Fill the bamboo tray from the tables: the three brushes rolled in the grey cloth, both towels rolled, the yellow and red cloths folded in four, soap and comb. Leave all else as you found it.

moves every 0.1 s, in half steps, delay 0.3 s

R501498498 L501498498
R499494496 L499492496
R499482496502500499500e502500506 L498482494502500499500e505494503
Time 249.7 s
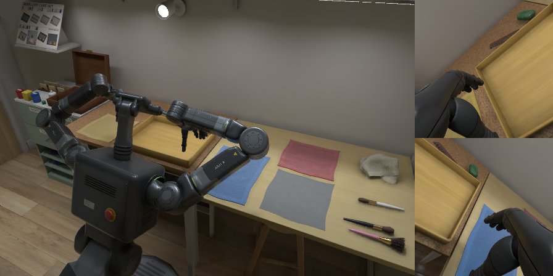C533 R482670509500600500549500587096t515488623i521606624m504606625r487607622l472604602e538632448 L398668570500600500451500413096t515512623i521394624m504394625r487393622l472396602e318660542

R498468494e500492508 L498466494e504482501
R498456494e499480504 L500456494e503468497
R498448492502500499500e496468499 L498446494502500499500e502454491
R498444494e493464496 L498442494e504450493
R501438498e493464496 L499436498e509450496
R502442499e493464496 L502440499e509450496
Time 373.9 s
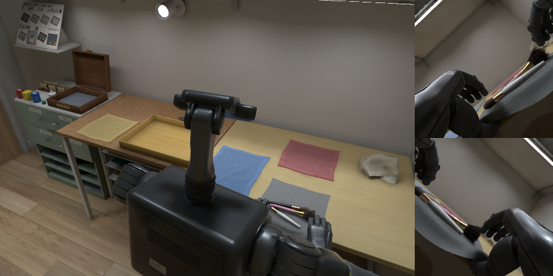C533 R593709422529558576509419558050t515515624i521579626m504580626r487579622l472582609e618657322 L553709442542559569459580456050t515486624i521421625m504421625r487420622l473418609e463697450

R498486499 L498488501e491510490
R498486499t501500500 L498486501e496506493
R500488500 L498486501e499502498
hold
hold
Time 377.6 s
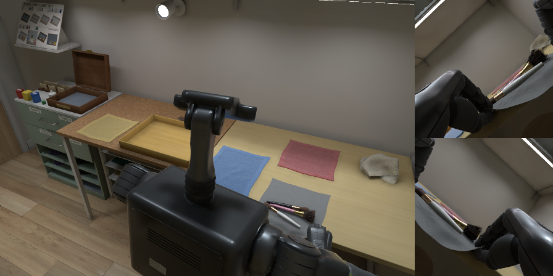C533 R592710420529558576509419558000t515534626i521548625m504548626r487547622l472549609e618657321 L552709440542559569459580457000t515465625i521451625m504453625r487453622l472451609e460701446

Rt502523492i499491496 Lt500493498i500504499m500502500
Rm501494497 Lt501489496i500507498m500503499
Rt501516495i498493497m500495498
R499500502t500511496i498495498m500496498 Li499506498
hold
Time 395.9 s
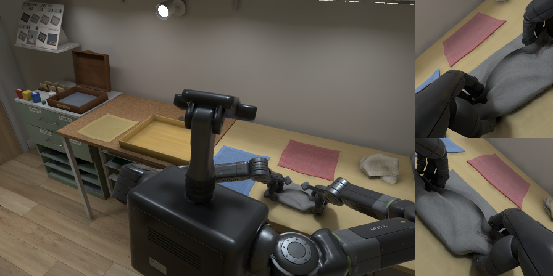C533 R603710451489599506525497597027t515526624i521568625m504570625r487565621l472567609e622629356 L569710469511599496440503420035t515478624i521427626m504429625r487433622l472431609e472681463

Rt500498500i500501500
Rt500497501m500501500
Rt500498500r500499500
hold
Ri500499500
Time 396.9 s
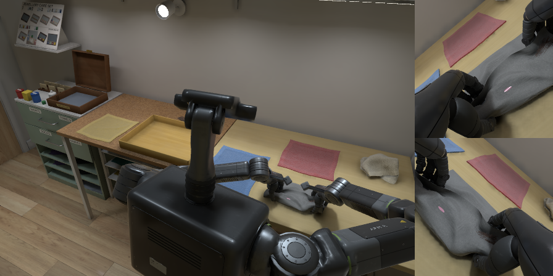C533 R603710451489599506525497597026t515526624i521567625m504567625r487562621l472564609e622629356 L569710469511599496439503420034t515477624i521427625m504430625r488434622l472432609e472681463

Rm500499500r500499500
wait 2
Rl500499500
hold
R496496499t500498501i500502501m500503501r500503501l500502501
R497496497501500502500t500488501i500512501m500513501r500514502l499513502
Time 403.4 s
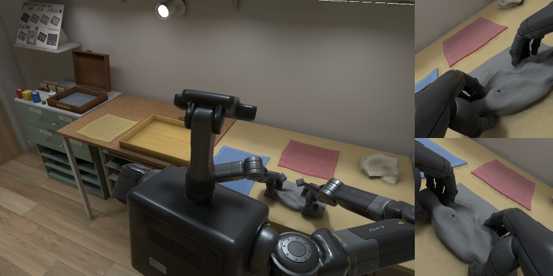C533 R594709454477597511529496595057t515510625i521581625m504582625r487583622l473581609e621632357 L569709469520598491440505420025t516473624i521433625m504433625r488437622l473436609e468683463

Rt500502499i500496499m500497499r500494500l500493500
R498498501501500498500t500503499i500490499m500492499 Li500502500r500501500
Rl500497500 Lt499498500m500501500r500501500l500501500
R498498501t499503500i500493500m500495500r500497500l500498500
Rt499504500i500495500m500497500r500497500l500498500 Lr500501500
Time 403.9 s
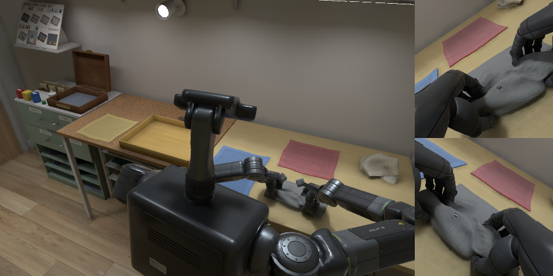C533 R594709455477597512530495595043t516521625i521579625m504579625r487571622l473572609e621632357 L569709469520598491440505420025t516473624i521433626m504433625r488438622l472437609e468683463

R499498502502500499500m500497500l500497500 Li500502500m500501500l500501500
Rt500505499i500495499m500496500r500497500l500496500 Lr500501500
Rt500505499m500496500r500497500l500496500
Ri500496500r500496500 Lt500498500m500501500r500501500l500501500
Rl500498500
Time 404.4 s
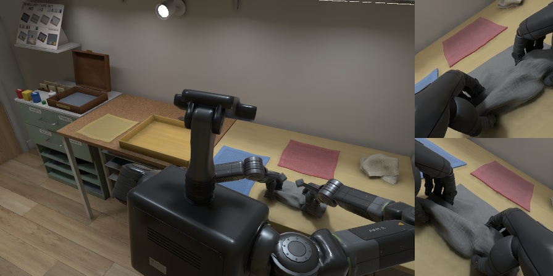C533 R594709455478597513530494595029t516523624i521566625m504569625r487565622l472567609e621633357 L569709469520598491440505420023t515472625i521434625m504435625r488440622l472438609e468683463

Rt499501500m500499500l500498500 Li500502500r500501500
Rr500498500 Lm500501500r500501500l500501500
Rt499500500m500499500l500498500
Li500503500m500501500r500501500l500501500
Rr500499500 Lt500497500m500501500r500501500
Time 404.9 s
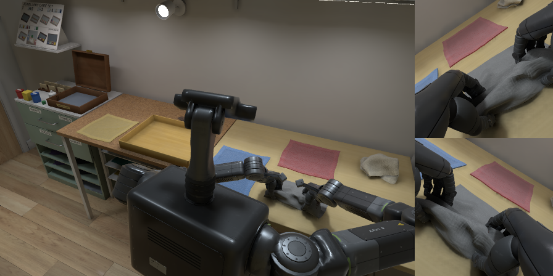C533 R594709455478597513530494595025t516525624i521564625m504565625r487561622l472563609e621633357 L569709469520598491440505420022t515472625i521434626m504436625r488441622l472439609e468683463

Lt500497499l500501500
Ri500499500 Li500503499m500501500r500501500
Lt500496499m500502500r500502500l500502500
hold
Lm500501500r500501500
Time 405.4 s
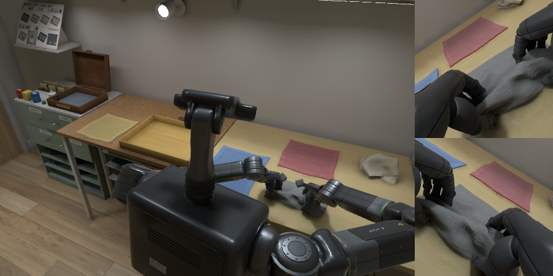C533 R594709455478597513530494595025t516524624i521564625m504564625r487559622l472561609e621633357 L569709469520598491440505420021t515472625i521435626m504437625r488442622l472440609e468683463

Rt499501500
hold
hold
hold
R501496502489500505500l500499500 L501500502490502503500
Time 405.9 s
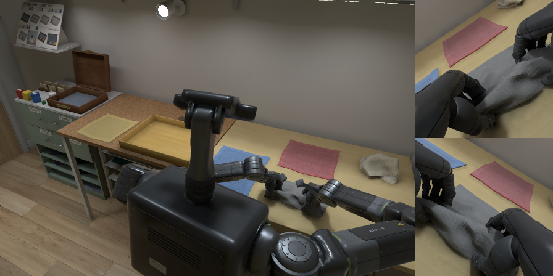C533 R594709455478597513530494595026t516524624i521565626m504564625r487559622l472561609e621633357 L569709469520598491440505420018t515471625i521436626m504439625r488444622l472442609e468683463

R501494504478500510500 L501498504479502507500
R502492508474500513500 L502496508474500513500
R502494506474500513500e487472536 L502496506474500513500
R502494506474500513500i500498500r500499500 L501496504474500513500
R502492506474500511500 L501496504476500512500
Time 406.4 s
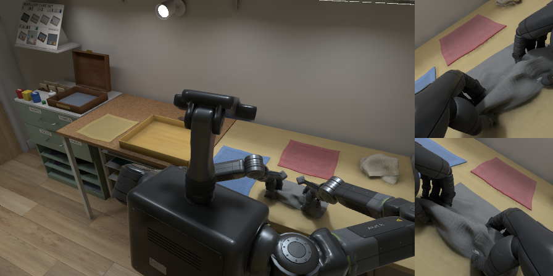C533 R594709456474596504530504595026t517523624i521565626m504564625r487559622l472560609e620628362 L569709469516597483439496421017t516470625i521437625m504439625r488444622l472442609e470681463

R500494506476500512500m500499501 L502496506476500512500
R499496504476500512500 L501496504474500513500
R499496504474500513500i500499499l500499500 L500496506474500513500
R499494504474500511500t499501500r500499500 L501496504476500510500
R501498504474500511500i500499500m500499500 L502496506476500510500
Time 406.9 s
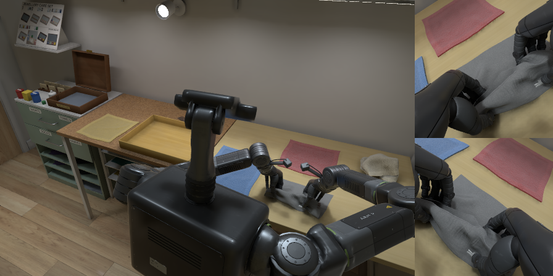C533 R595708456464592486529525593024t516524624i521563626m504564625r487558622l472560609e618627368 L570708469506593464441475423016t516469624i521438625m504439625r488444622l472442609e475678464

R501498504476500512500 L501496504476500512500
R502498506476500512500 L502496506474500513500
R501498504474500513500t500501500i500498500m500499500r500499500l500499500 L502498506476500512500
R499498504474500513500 L500498506476500512500
R499498504474500511500 L499498504476500512500
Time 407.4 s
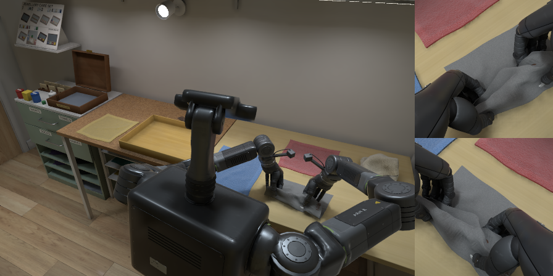C533 R595707457454583467525547585022t515525624i521562625m504563626r487557622l472559609e614631377 L570708470497584445445453431015t515468624i521438625m504439625r488444622l472442609e482674463

R501498504476500510500t500501500m500499500r500499500l500499500 L499500504474500513500
R501498504476500510500i500499500 L501500504474500513500
R501500504474500513500t500501500m500499500 L501502502474500513500e547450490
R499500504476498512500t500502500r500499500l500499500 L501502502478500510500i500501500
R496500501486500508500i500499500 L497502503486498508500
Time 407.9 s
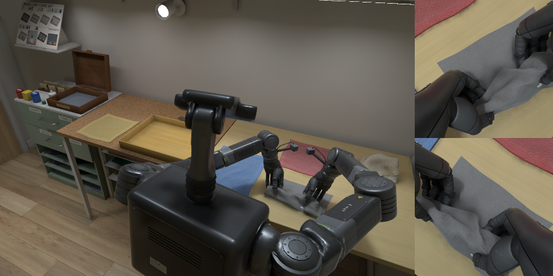C533 R596707458445567450518568571019t515526624i521560626m504561625r487556622l472558609e605638391 L570707471487568427452432445014t515468624i521438625m504440625r488444622l472442609e493665461

Rm500501500r500498500l500499500
Rt500502500i500498499m500501500l500499500
hold
Rm500500501
hold
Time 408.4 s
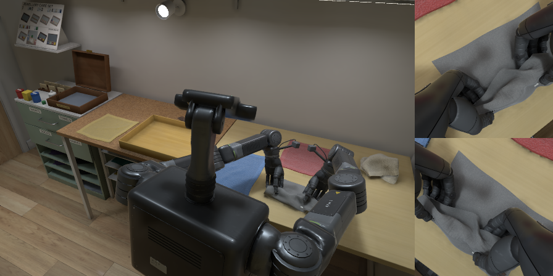C533 R596707458441556442512577562016t515528624i521560626m504559625r487554622l472556609e597642399 L571707471483556419457422454012t515468624i521439625m504442624r488444622l472442609e500658459

R499498496505500497500 L498500499507500496500e486506508
R499496496514500492500i500498500l501499500 L495498497516500492500e458518523
R497494495524500488500r500499500e553462451 L495496495524500488500
R495492495528500487500t500502500 L494496491528500487500m500498501
R495492495528500487500l500499500 L494494493528500487500
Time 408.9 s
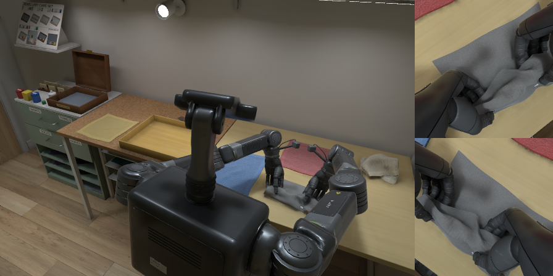C533 R596707458441557443513577563015t515528624i521559625m504557625r487554622l472556609e598642398 L571707471484558420457423453012t515468624i521439625m504442624r488444622l472442609e499659460

R497492495528500487500i500498500 L496494493528500487500
R495494495528500487500t500502500i500497500m500499500r500499500 L496494493527500485500
R495494495528500487500l500499500 L496494493527500485500
R495494497522500490500t500503499 L494496493522500488500
Ri500496499m500498499r500499500l500498500
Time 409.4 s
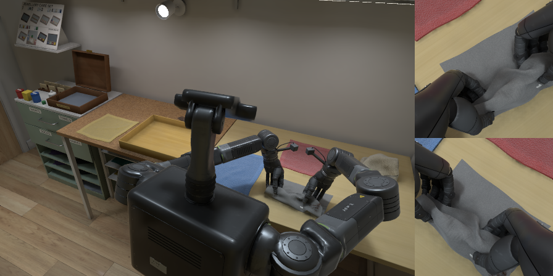C533 R596706458450576458521557579015t515528625i521559626m504559626r487553622l473554609e611632382 L571706471492577436448442437015t516469624i521439625m504439625r488444622l472442609e484666466

R498496499t500504499
hold
hold
hold
Ri499497499
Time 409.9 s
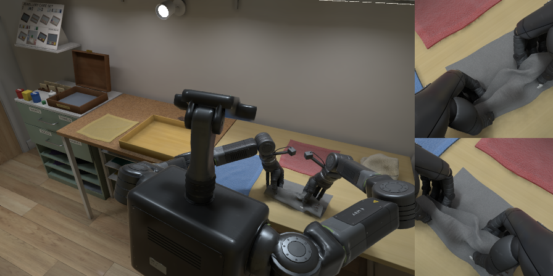C533 R595706458454583468524546585014t515528624i522558626m504558625r487551622l472553609e614630377 L570706470497584446445453431015t515469624i521439625m504439625r488444622l472442609e481668467

R498498499
hold
R498498499m500499500l500501500
R497496497t499498500i500504500m499506501r500508501l498508502 L498496499t499505501i500494501m500494501r499493501l499493501
R497494495t499488500i500517500m499518501r500519501l498520502 L495494497t499515501i500484501m500484501r500486501l500484502e497494505
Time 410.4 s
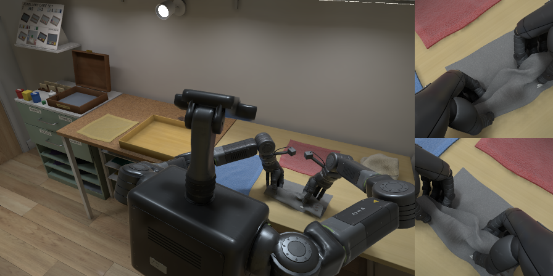C533 R595706458454583468524546585014t516528625i521558626m504557625r487551622l472552609e614630377 L570706470497584446445453431014t515468624i521439625m504439625r488444622l472442609e480668467

R498492492t499482500i500522500m500523500r499530500l500529500e501490496 L495492495t500521500i500478500m500482500r500475500l500476501
R498492492t500483499i500522499m500517499r501523499l500522499 L495492495t500518499m500484499l500483500
R496492493t500490500m500512499r501513499l500514499 L494492493m500489499r500486499l501487498
R497492495r501507499l501508499 L494492493r500493499l501493498
R498492494m500504500 L495492495
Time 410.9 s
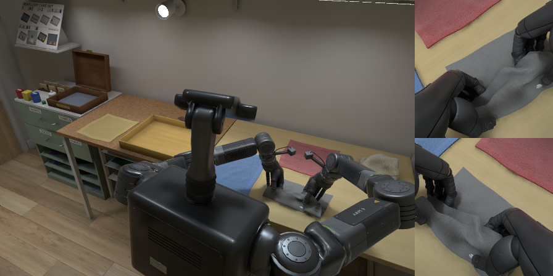C533 R595706457454583468524546585037t515519625i521572626m504572626r487568623l470570611e614630377 L570706470497584446445453431039t515480625i521425626m504426626r487430623l472427611e480668468

R498492492 L495492495
R496492493 L495492495
R496492493 L494492493
R496492493 L495492495
R498494492 L495494495
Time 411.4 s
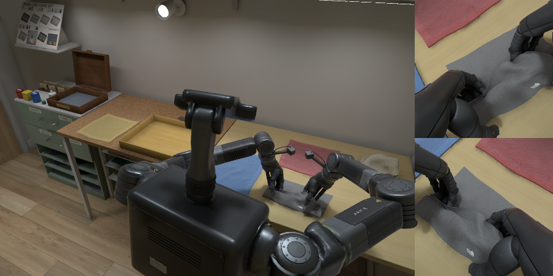C533 R595704456454583468524546585060t515509625i521585625m504584625r488584622l472587610e615628375 L569704469497584446445453431060t515491624i521416625m504415625r487415621l473413609e479668468

L495494497
R498496499
hold
hold
hold
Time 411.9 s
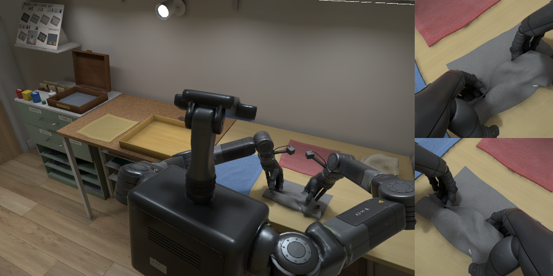C533 R595703454454583468524546585060t515509625i521585625m504584625r488585622l472587610e615627374 L568703468497584446445453431060t515491624i521416625m504415625r487415621l473413609e478668469

R497500497503500497500 L497502497503500497500
R497504495507500496500 L497504495507500496500
R496506493509500496500 L494506493509500496500
R496504493509500496500 L494504493509500496500
R494502491 L494504491
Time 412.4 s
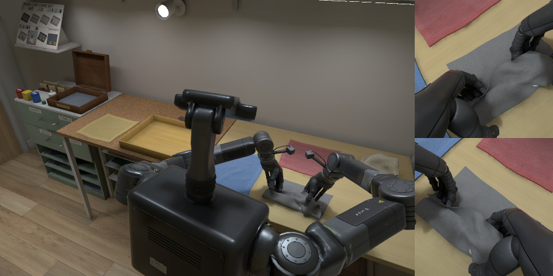C533 R595703454455583468524546586060t515509625i521585625m504584625r488585622l472587610e615627374 L568703468497584446445454431060t515491624i521416625m504415625r487415621l473413609e478668469

R494498491 L494500491
R491498490 L493498489
R491498490 L491498490
R491498488 L491498488
R493496487 L491498490
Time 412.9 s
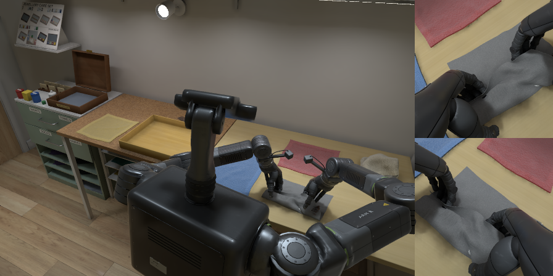C533 R594705453457586473526540588060t515509625i521585625m504585625r488585622l472587610e617627370 L567705466500587451443459428060t515491624i521416625m504415625r487415621l473413609e475670469

R493498487 L493498487
R493498487 L493498489
R493498489 L493498487
R491498490 L493498489
R491498490 L491498490
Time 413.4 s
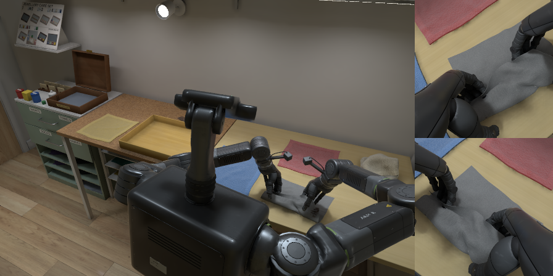C533 R592705450457586473525540588060t515509625i521585625m504585625r488585622l472587610e618626368 L566705464500587451443459428060t515491624i521416625m504415625r487415621l473413609e474671469

R493498487 L491496490
R493496487e501490496 L493496487
R493496489 L493498489
R494496493 L494498493
hold
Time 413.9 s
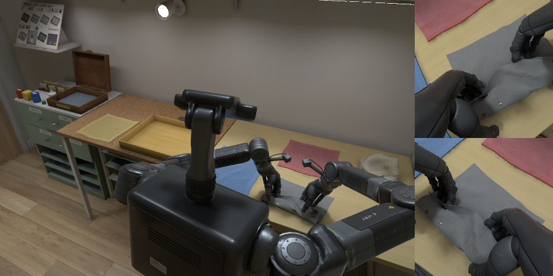C533 R591705448457586473525540588060t515509625i521585625m504585625r488585622l472587610e618626366 L564705461500587451443459428060t515491624i521416625m504415625r487415621l473413609e473672469

hold
hold
hold
R502498508t500505500i500494500m500494500r500494500l500495500 L502498508t500493500i500506500m500506500r500506500l500507500
R506496515t500511500i500488500m500489500r500489500l500490500 L506498515t500488500i500511500m500511500r500511500l500512500
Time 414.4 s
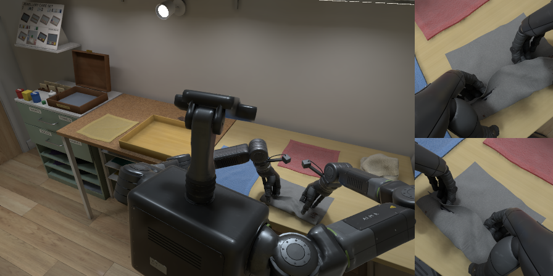C533 R590705446457586473525540588060t515509625i521585625m504585625r488585622l472587610e619624365 L564705460500587451443459428060t515491624i521416625m504415625r487415621l473413609e472672469

R507496521t500511500m500489500r500489500l500489500 L509496520t500497500i500501500m500501500r500506500l500505500
R507498521t501505499i500498500m500499500r500495500l500495499 L511496520t501492500i500503500m500501500r500505500l500503500
R507498519t500499500i500499500m500499500r500499500l500501500 L511494520t500498500i500503500m500504500r500503500l500502500
R511496520501500498500t500499500r500498500l500498500 L509496520502500499500t500497500m500505500r500504500
R518490520505500495500t500506499i500495499m500496499r500495500l500494500 L513492526506504498500t500498500i500504500m500505500
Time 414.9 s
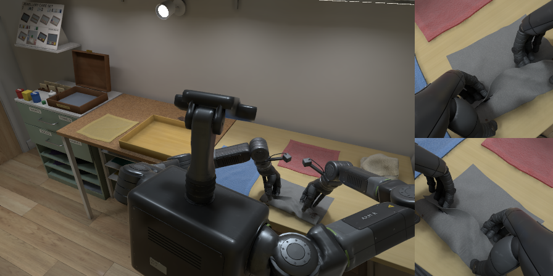C533 R592704449457586473526540588042t515518625i521575625m504575625r488575622l472578610e618625367 L565705463500587451444459428044t515483624i521424625m504423625r487423621l473423609e473672469

R526486520506500490500t500502500i500498500m500498500r500499500l500499500 L518486530512506497500t500496500m500501500r500505500l500504500
R532482521507500488500t500504499r500497500l500497500 L521482534514508498500t501489498i499505499m500502499l500504500
R532482521509498485500t501508499i500496500m500498500r500502500l500502500 L523484533514508498500t500501500i500501500m500501500r500501500l500501500
R532484521509498487500t500502500i500499500m500499500 L523484533514508498500t500502500m500501500r500498500l500498500
R532484521509498487500t500498501i500501500e494490508 L521484532514508498500e521472501
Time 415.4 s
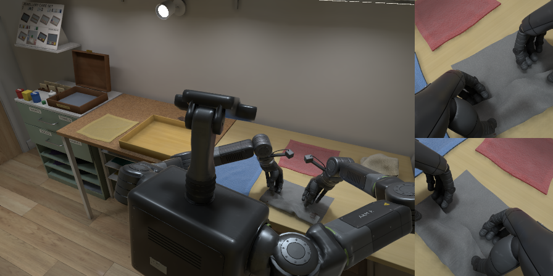C533 R596704454460588475527538589036t515522624i521572625m504573625r488571622l472573609e617626370 L569703469499589454442462428038t515479624i521427625m504426625r487427621l472425609e477669469

R532482521509498487500i500502500 L521482532514508498500i500499500e521472501
R530484519509498485500 L521484534514508498500e518476499
R527496516511500485500t500499500 L518496528518508497500
R524504512512500482500 L514506523522510496500
R520510507513500480500 L509512520524510496500
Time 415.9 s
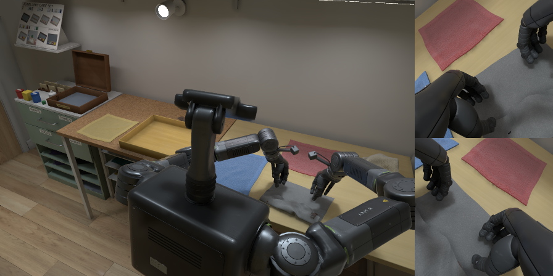C533 R605700459470593480529528591035t515522624i521572625m504572625r488573622l472574609e616623371 L575700477497594465436471429036t515478624i521428625m504427625r487428622l472425609e482662469

R520512507513500480500 L509512520524510496500
R520514507513500480500 L510514522524510496500
R522514507513500480500 L512514522522510496500
R522514507513500480500e504514493 L510514522522510496500
R520512507514500482500e505520495 L509512520522508496500
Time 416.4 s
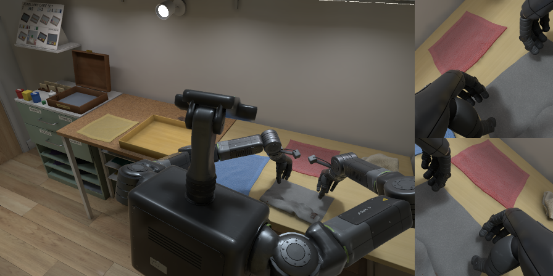C533 R612702463485598490532515594035t515521625i521572625m504572625r488573622l472575609e616622371 L579702484497598482430485430036t515478624i521428625m504427625r487428622l472425609e484661469

R512508505 L505508513515506496500
R503500503505500495500 L501502504
hold
hold
hold
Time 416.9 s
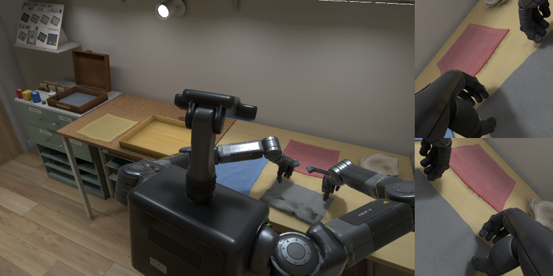C533 R619705465499600500533500594035t515521625i521572625m504572625r488573622l472575609e617625370 L582705490500600500424500435036t515478624i521428625m504427625r487428622l472425609e484662468

R497504495 L497504497
R494510491 L495510495
R493516489498500501500 L494514493
R494514491 L495512495
R495510495 L497510497
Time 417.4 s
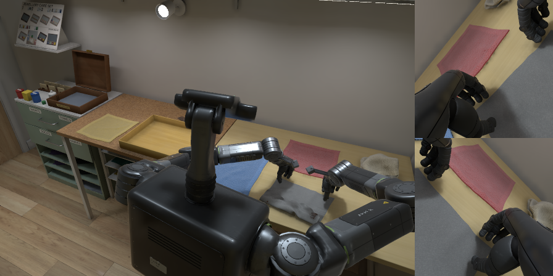C533 R618706465500600500533500594035t515521625i521572625m504572625r488573622l472575609e617625370 L582706490500600500424500435036t515478624i521428625m504427625r487428622l472425609e484663468

R495508497 L498508499
R496506499 L498506499
R498506501 L498506499
R498504501 L498506499
R498506499 L498506499
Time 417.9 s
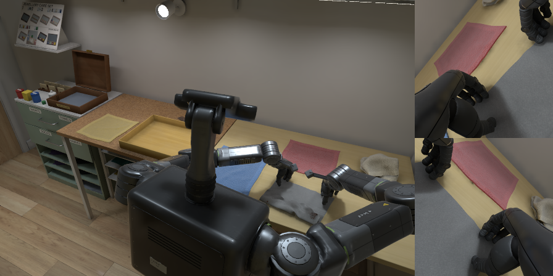C533 R618710463500600500533501594035t515521625i521572625m504572625r488573622l472575609e617626370 L582709489500600500424500435036t515478624i521428625m504427625r487428622l472425609e484665467

hold
hold
Rt500503500i500499501m500498501r500497500l500497500 Lt500498500i500502500m500502500r500503500l500503500
Rt500505500i500496500m500496500r500495500l500495500 Lt500496500i500504500m500504500r500505500l500505500
Rm500495500r500495500 Lm500504500l500505500
Rt500505500i500495500m500495500r500495500l500495500 Li500504500m500504500r500505500l500505500
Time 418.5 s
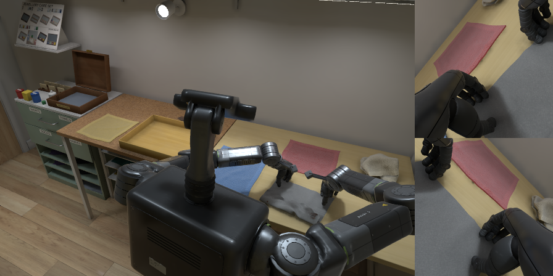C533 R618710464500600500533500594036t515521624i521572625m504572625r488573622l472575609e617627370 L582710489501600500424501435036t515478624i521428625m504427625r487428622l472425609e484665467

Rt500505500i500496500m500495500r500495500l500495500 L496506499t500497500i500504500m500504500r500505500l500505500
Rt500505500i500496500m500495500r500495500l500495500 Li500504500m500504500r500505500l500505500
Rt500506500i500495500m500495500r500495500l501494500 Lt500497500i500504500m500504500r500505500l500505500
Rt500506500i500496500m500495500r500495500l501494500 Lt500496500i500504500m500504500r500505500l500505500
Rt501506499i500496500m500495500r500495500l500494500 Li500504500m500504500r500505500l500505500
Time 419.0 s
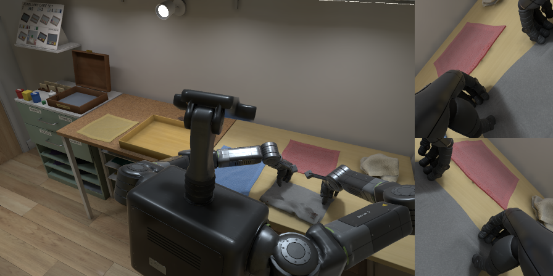C533 R618710464500600500533500594025t515526625i521566625m504565625r488565622l472567609e617627370 L582710489501600500424501435027t515475624i521432625m504433625r487435622l472433609e484665467

Rt501507499i500495500m500495500r500494500l500495500 Lt500496500i500504500m500504500r500505500l500505500
Rt501507499i500495500m500495500r500494500l500495500 Lt500495500i500504500m500504500r500505500l500505500
Rt500505500i500495500m500495500r500494500l500494500 Lt500495500i500504500m500504500r500505500l500505500
Rt500504500i500495500m500495500r500494500l500494500 Lt500494500i500504500m500504500r500505500l501505500
Rt500504500i500495500m500495500r500494500l500494500 Lt500494500i500505500m500504500r500505500l501505500
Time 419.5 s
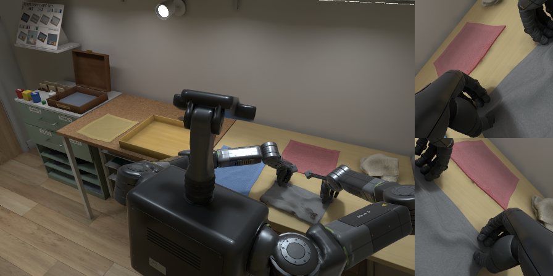C533 R617710464499600500533500594012t515532624i521560625m504558625r488557622l472558609e617627370 L582710489501600500424500435019t515472624i521438625m504439625r487443622l472441609e484665467

Rt500505500i500494500m500495500r500494500l500495500 L496506501t500493500i500505500m500504500r500505500l500505500
Rt500505500i500494500m500494500 Lt500492499i500505500m500505500r500505500l500505500
Rt500506500i500494499 Lt500492499i500506500m500505500
Rt500505500m500499500 Lt500491499i500506500m500505500
Rt501511497i499494498m501496498 Li500506499m500505500
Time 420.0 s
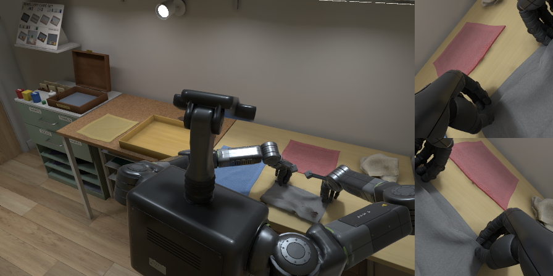C533 R617710464500600500533500594001t515537625i521553626m504552626r488548622l472550610e617627370 L582710489500600500424500435009t515468625i521444626m504445625r487450622l472448609e484665467

Rt501518494i499491497m501494497 Lt500494500i500506499m500505500
Rt502522491i499488495m501492496 Lt500494498m500502499
Lt501487496i499508497m500504498
Lt502480493i498511496m500506497
Rt502521492 Lt502477492i498511496m500507497
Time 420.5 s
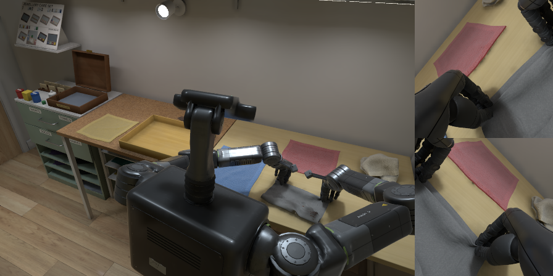C533 R617710464500600500533500594000t515538626i521551626m504550626r488547622l472549610e617627370 L582710489501600500424501435000t515462625i522449626m504449626r487453622l472451609e484665467

hold
hold
R498502494 L496502499i499512495
R498496494 L493496498
R498490494 L493490498
R498484494 L493486496
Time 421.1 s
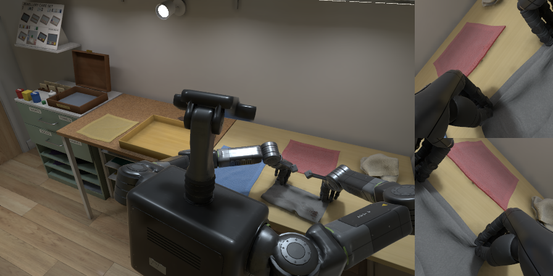C533 R617710464500600500533500594000t515538625i523550626m504550626r488547622l472549610e617627370 L582710489500600500424500435000t515461625i521450625m503450626r487453622l472451609e484665467

R496482493 L495482495
R496482493 L494480493
R494482491501500498500 L491480490502498499500
R493480489505500497500 L488478487503498497500
R490482486507498496500 L488478485505498497500
